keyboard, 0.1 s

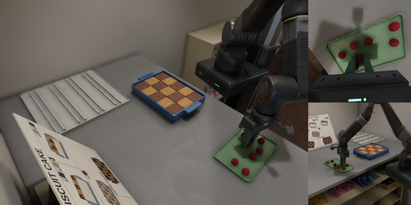R 353 547 463, 0 100 0, -89 0 -45, 24. Base. Camera 1419, 3 64 77, 100 -4 0

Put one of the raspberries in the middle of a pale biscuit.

> x3
